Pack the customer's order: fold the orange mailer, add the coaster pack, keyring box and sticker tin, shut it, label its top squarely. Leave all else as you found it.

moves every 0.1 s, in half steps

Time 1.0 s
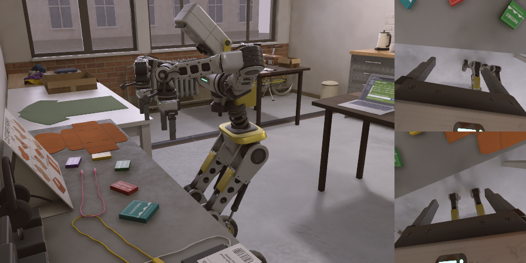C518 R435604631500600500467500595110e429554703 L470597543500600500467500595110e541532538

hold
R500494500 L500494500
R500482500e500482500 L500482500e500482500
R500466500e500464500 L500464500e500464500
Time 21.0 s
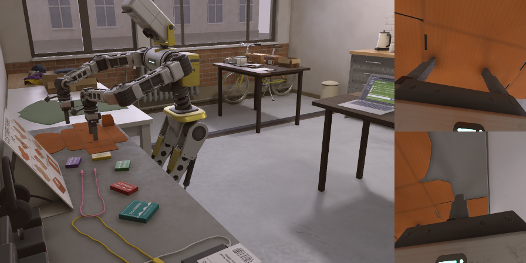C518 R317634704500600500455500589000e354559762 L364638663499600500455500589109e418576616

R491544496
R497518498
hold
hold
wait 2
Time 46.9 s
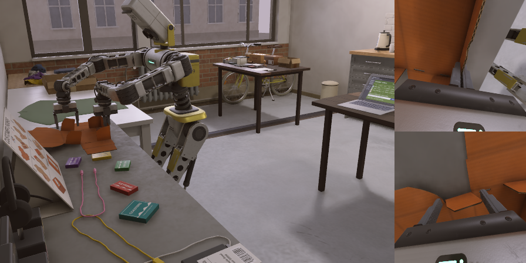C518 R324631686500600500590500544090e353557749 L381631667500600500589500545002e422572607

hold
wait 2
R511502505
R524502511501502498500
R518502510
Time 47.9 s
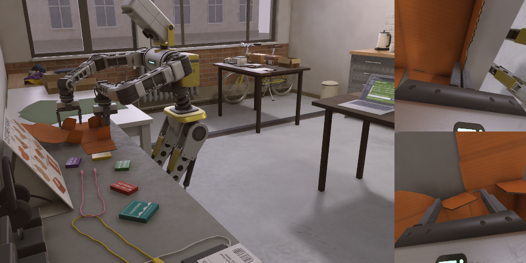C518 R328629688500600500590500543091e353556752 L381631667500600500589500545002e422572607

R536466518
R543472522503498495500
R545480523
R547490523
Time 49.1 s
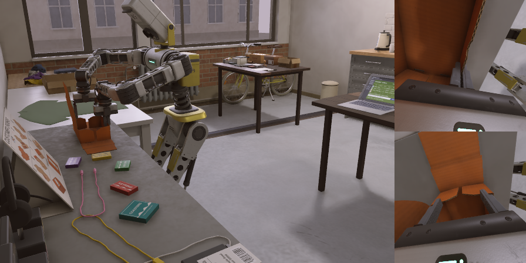C518 R347621697499600499590501543090e355550767 L381631667499600500590501545002e423571607

hold
hold
L499514497499496497540
L499510497499496497540
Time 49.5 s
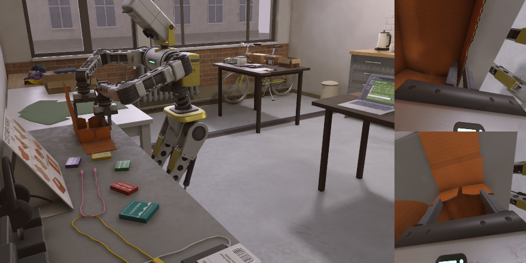C518 R347621697499600499590501543090e355550767 L381632666500600500589500545029e423572607

L498502499500496500540
L499492502500498500527
L497486501
L497478498
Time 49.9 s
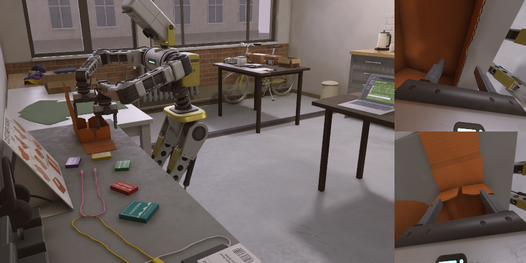C518 R347621697499600499590502543090e355550767 L382629666500600500589500546070e422571607

L498448489500496500500
L501422474500490500500
L508436442500468500500
L512466411501446498500
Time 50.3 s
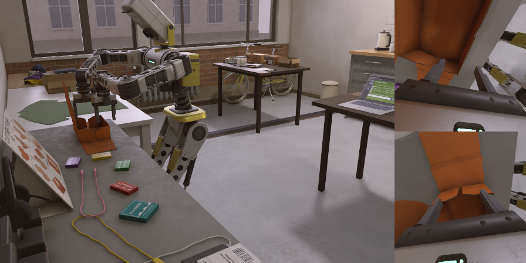C518 R347621697499600499590502543090e355550767 L383616658500600500579500561070e425565602

L516484395501438498500e565484438
L519494394498436499500
L522508397498432499500
L527520397497428501500
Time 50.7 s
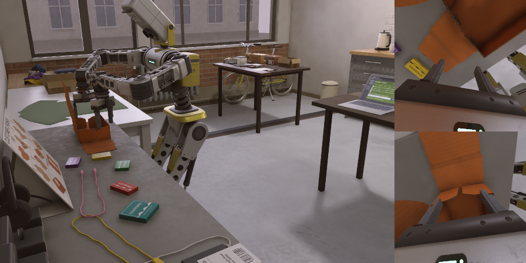C518 R347621697499600499590502543090e355550767 L388616635500600500540500592070e440563589

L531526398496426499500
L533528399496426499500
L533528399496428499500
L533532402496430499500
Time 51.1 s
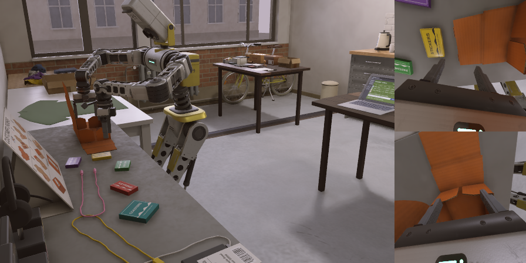C518 R347621697499600499590502543090e355550767 L396621613501600497486503599070e457565582

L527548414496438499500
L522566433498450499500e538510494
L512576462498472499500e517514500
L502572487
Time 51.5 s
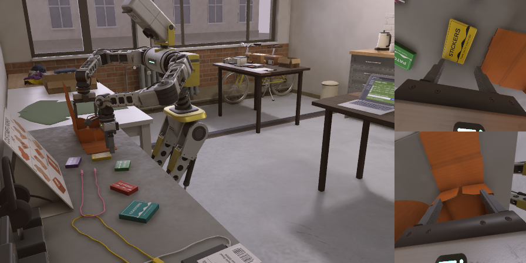C518 R347621697499600499590502543090e355550767 L400635601502600495457505590070e466567581

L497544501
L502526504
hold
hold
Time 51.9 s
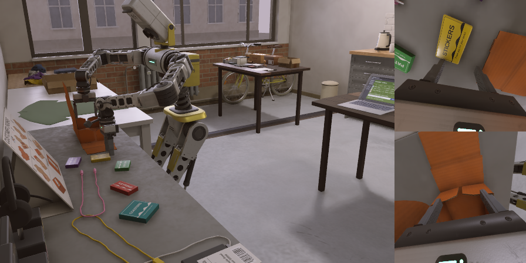C518 R347621697499600499590501543090e355550767 L399636600501600492457508590070e465568581

hold
hold
hold
L504490505
L504462505
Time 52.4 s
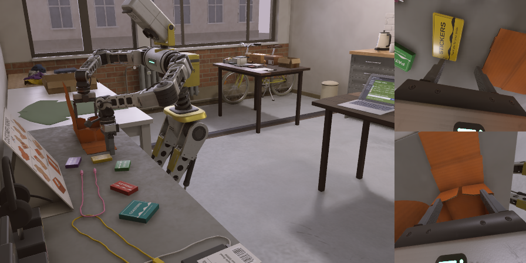C518 R347621697499600499590501543090e355550767 L400634601502600493457507590070e465568581

L496460502
hold
hold
hold
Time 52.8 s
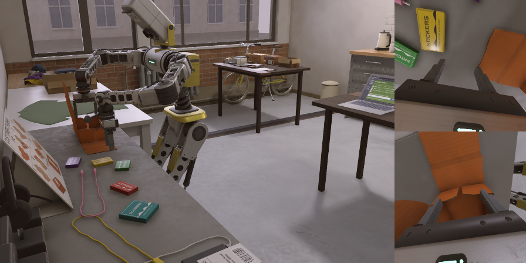C518 R347621697499600499590502543090e355550767 L400630601502600495457505590070e466566580

L479502505504500501460
L462506510506500502460
L455506513506500502460
L458512512505500503500
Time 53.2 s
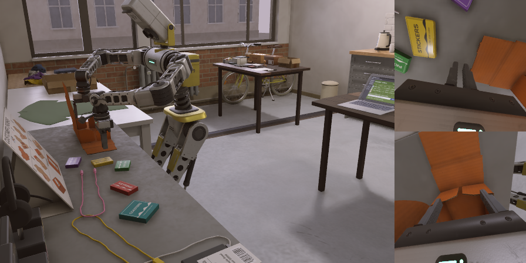C518 R347621697499600499590502543090e355550767 L393631603501600499457501590012e461567582

L473536508503500502500
L491560503
L498546499
hold
